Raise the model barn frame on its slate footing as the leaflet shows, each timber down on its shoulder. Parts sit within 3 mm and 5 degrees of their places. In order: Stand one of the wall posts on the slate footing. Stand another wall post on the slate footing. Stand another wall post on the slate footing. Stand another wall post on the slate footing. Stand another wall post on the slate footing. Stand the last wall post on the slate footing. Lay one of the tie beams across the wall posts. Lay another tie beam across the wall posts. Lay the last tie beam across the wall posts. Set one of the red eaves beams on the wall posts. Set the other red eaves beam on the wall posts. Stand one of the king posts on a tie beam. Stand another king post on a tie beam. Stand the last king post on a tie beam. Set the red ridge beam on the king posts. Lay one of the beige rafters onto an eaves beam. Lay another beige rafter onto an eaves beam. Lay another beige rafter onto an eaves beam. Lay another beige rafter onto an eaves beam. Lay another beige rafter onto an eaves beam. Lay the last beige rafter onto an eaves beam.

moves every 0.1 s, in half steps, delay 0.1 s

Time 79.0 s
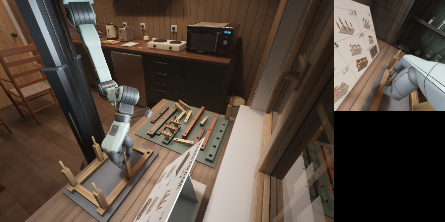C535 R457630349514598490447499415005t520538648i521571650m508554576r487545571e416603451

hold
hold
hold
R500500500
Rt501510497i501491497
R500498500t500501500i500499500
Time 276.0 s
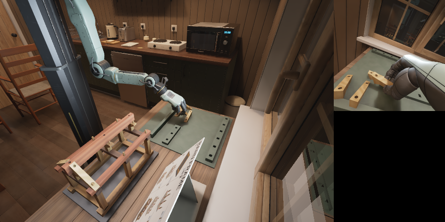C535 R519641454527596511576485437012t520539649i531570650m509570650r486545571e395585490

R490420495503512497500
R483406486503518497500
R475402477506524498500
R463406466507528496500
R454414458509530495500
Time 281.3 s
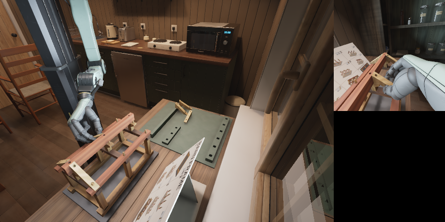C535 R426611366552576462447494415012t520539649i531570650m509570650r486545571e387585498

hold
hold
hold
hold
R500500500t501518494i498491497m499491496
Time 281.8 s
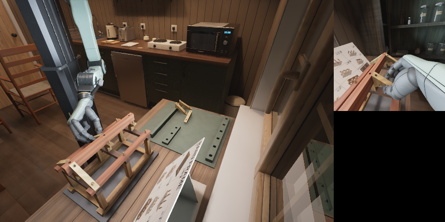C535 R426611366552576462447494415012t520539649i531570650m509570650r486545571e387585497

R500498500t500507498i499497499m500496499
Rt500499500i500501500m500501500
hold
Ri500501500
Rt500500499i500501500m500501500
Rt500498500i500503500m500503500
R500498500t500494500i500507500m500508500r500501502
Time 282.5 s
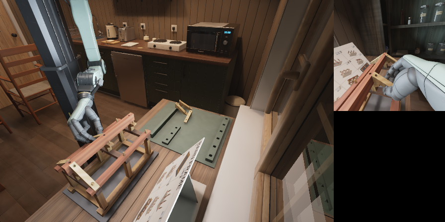C535 R426611366552576462447494415017t520536649i531572650m509572650r486545571e387585497

R500492500t500491500i500510500m499511499r500501505
R500482500t500494500r500501506
R501466502t500498500m499504500r500502505
R507450505501498502500r500502504
R521436516503492503500
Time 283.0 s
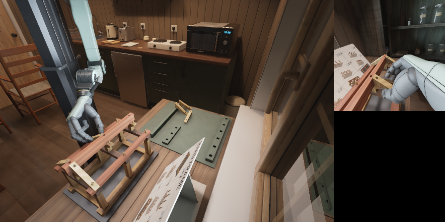C535 R426605367552576462447494415035t519529649i531583650m508583650r486547578e387585496

R537428529502486506500
R557440546505476512500
R573460559506470513500
R581480565507466515500
R584494565507464515500
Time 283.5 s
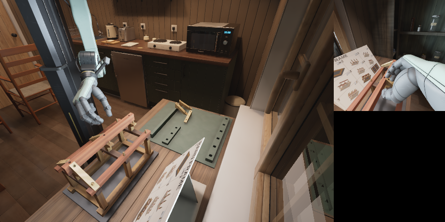C535 R438591376551582473462493408035t520529649i531583650m508583650r486548579e388585494

R584506565504464515500
R584514565504464515500
R585518567504464515500
R585518567503464516500
R584520568501464517500
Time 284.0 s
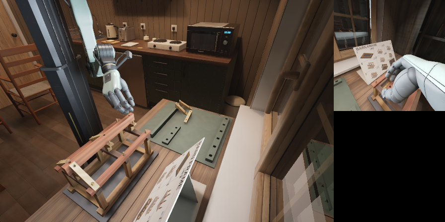C535 R461593395544590492494493400035t520529649i531583650m508583650r486548579e388585492

R585520567500464516500
R586520568499464514500
R585520570499464514500
R585520570497464515500
R586520568497466515500
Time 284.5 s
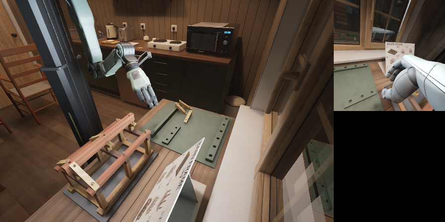C535 R485599416528596503531494405035t520529649i531583650m508583650r486548579e395585487

R588520570494466515500
R586520571493464514500
R585522570493464514500
R585528570493464514500
R582536569492466512500
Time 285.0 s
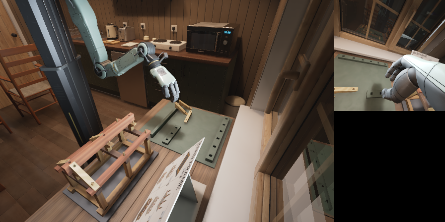C535 R506604433514599504558495419035t520529649i531583650m508583650r486548579e405584485

R578544568491466511500
R574556563491464511500
R567568558488466510500
R556584547488468507500
R542594538490472506500
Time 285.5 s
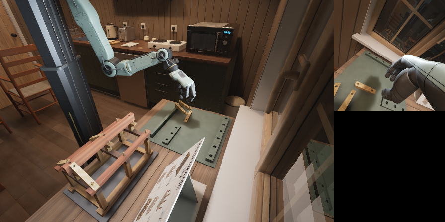C535 R528619452500600495583497444035t520529649i531583650m508583650r486548579e418581486

R528592524493480504500
R514586514496488501500
R504566505499494498500
R498542501
R497520500
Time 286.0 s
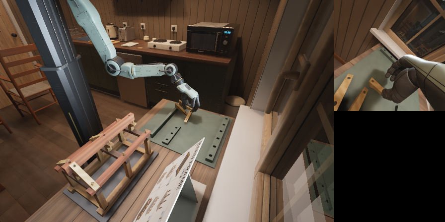C535 R533639456498599490590497456035t520529649i531583650m508583650r486548579e420580486

hold
R500502500
hold
hold
hold
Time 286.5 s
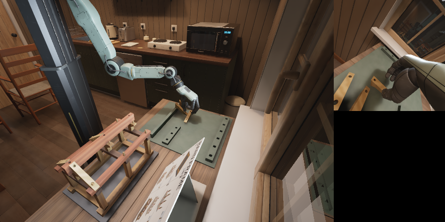C535 R533642456499600490590497456035t520529649i531583650m508583650r486548579e420580486

R500516500t500504500i500496500m500496500
R499534498t500505500i500494500m500495500
R499542498t500505500i500494500m500495500
R500542500t500504500i500494500m500495500
R500532500t500504500i500494500m500495500
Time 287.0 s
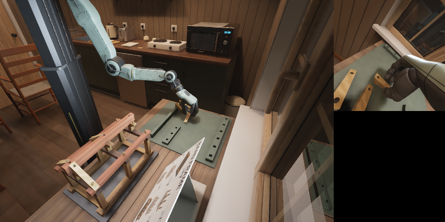C535 R533650456498600490590497456023t520534649i531576650m508577650r486548579e421580486

R500520500t500504500i500494500m500494500
R500508500t500504500i500494500m500494500
Rt500501500m500494500
Rt500504499i499497499m500498499
R498502501t501513496i498494497m500495497r500500498
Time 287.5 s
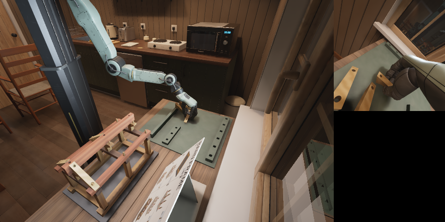C535 R533653456499600490590497456015t520536649i531570651m508571651r486548579e421580486

Rt502522493i498491496m499492495r500500496
R500498500t502524492i498489496m499490495
R500490500i498488496r500500496
R500482500r500500497
R500474500r500500497
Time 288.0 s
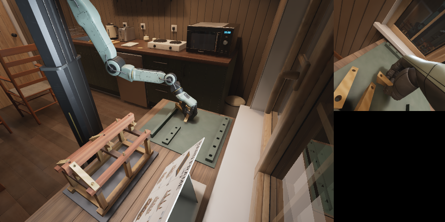C535 R533651456499600490590497456012t519539648i531570650m508571650r486548574e421580486

R500468500r500501497
R500470500
R500476500r500501497
R500486500
Rr500501497
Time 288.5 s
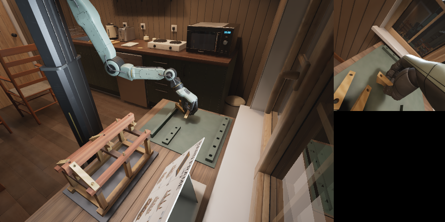C535 R533644456499600490590497456012t519539648i531570650m508571650r486550570e420580486

hold
hold
Rr500498501
hold
Rr500498501
Rr500498501
Rr500498501
Rr500498501
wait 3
R495486497
R487470490502504499500
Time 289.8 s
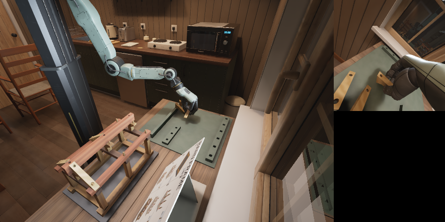C535 R533644456499600490590497456012t519539648i531570650m508571650r486546570e419580486

R468456477503512497500
R452448467506520498500
R444448461507528496500
R441454458507534496500
R441460458507536496500
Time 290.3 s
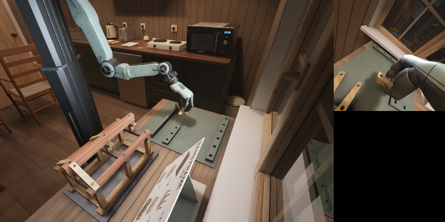C535 R521632448501600495580496441012t519539648i531570650m508571650r486546570e410583486

R441462458506538495500
R438462458506538495500
R435464458506536495500
R437464456505536493500
R438466458505536493500
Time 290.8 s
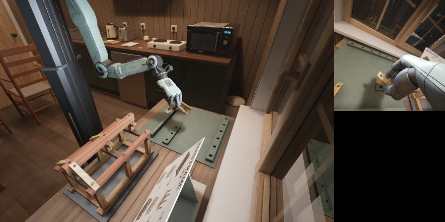C535 R505621437506600501555497417012t519539648i531570650m508571650r486546570e401585488

R437466456505536493500
R437466459504538492500
R437466459504538492500
R435466458502536493500
R437466456501536492500
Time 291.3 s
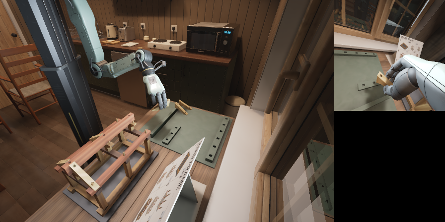C535 R489612427515599501527497404012t519539648i531570650m508571650r486546570e395585489

R438466458501538492500
R437466459501538492500
R437466459501536492500
R435466458498536491500
R435468458498536491500
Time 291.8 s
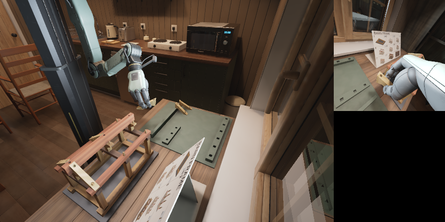C535 R471602414525597495489498401012t519539648i531570650m508571650r486546570e391585490

R435472458498538491500
R435474458496538493500
R431480456496536493500
R429490453496534493500
R440516459496526495500
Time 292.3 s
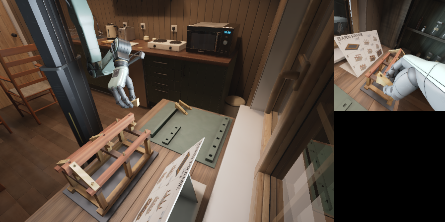C535 R452595402530594484456499410012t519539648i531570650m508571650r486546570e389585491

R456542469496514498500
R476546484497506500500
R493534495
R501518502
hold
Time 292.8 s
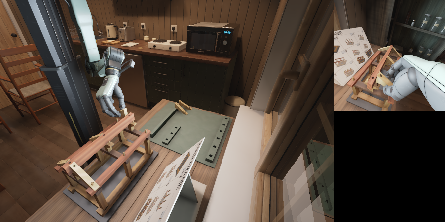C535 R444603396530593480448498415012t519539648i531570650m508571650r486546570e386585495

hold
hold
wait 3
R502500499
R505500496
R505502496
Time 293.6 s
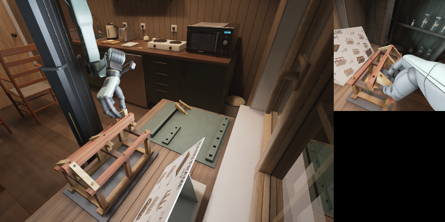C535 R445604396530593479448498415012t519539648i531570650m508571650r486546570e386585494

R503504497
R500508500
R498510501
R498512501
R500512500
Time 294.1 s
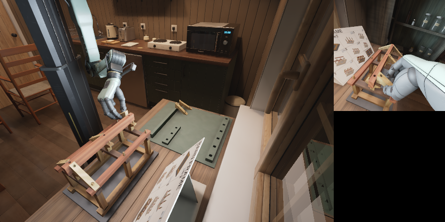C535 R445606396530593479448498415012t519539648i531570650m508571650r486546570e386585495

R500510500
R500510500
R500510500
R500510500
R500512500
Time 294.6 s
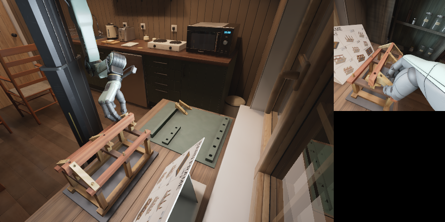C535 R445609396530593479448498415012t519539648i531570650m508571650r486546570e385585496

R500512500
hold
R500506500
R500506500
R500500500
hold
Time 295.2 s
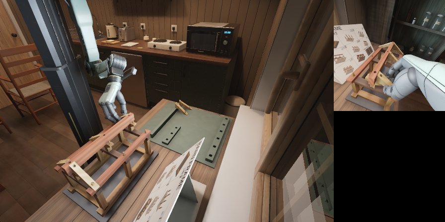C535 R445610396530593479448498415012t519539648i531570650m508571649r486546570e385585496

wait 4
R500500500t502518495i498491497m500492497
Rt501507498i499496499m500497499
Rt500499500i500501500m499500500
R500500500m500501500
Ri500501500
Rt500499500i500501500m500501500
Rt500498500i500503500m500503500
R500498500t500494500i500508500m500508500r500500503
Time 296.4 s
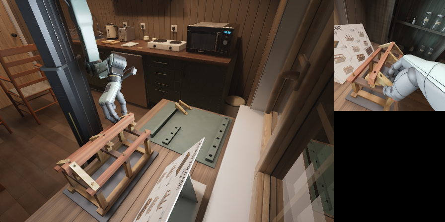C535 R445610396530593479448498415017t519536649i531572650m508572650r486546570e385585496

R500490500t500491500i500511500m500510500r500501505
R500480500t500494500i500508500r500501506
R504468502t500498500r500502505
R511456509r500502504
R529448531498498501500r500501503
